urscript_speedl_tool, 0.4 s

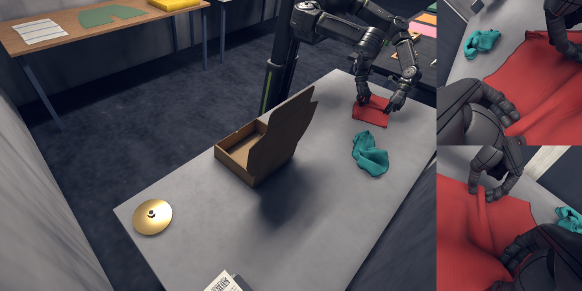R 797 783 1108, 1 100 -1, 19 -1 -98, 20, tips 13 23 104, 21 56 106, 5 55 106, -8 34 55, -18 33 50. L 911 783 1034, -1 100 -1, 61 1 80, 17, tips 13 -23 105, 20 -53 106, 5 -52 105, -8 -34 55, -17 -33 50. Base. Camera 796, 1 71 70, 100 -1 0

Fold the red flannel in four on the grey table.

speedl(in_tool([0.000, 0.000, 0.000, 0.00, 0.00, 0.00]), a=5) # right
rq_move(235) # right
set_thumb([0.000, 0.014, 0.000]) # right
set_index([0.000, -0.012, -0.001]) # right
set_middle([0.001, -0.011, -0.001]) # right
set_ring([0.000, 0.000, 0.000]) # right
set_little([0.000, 0.000, 0.000]) # right
speedl(in_tool([0.000, 0.000, 0.000, 0.00, 0.00, 0.00]), a=5) # left
rq_move(248) # left
set_thumb([0.000, -0.012, 0.000]) # left
set_index([0.001, 0.014, 0.001]) # left
set_middle([0.000, 0.016, -0.001]) # left
set_ring([0.000, 0.000, 0.000]) # left
set_little([0.000, 0.000, 0.000]) # left
set_base([0.000, 0.000, 0.000])
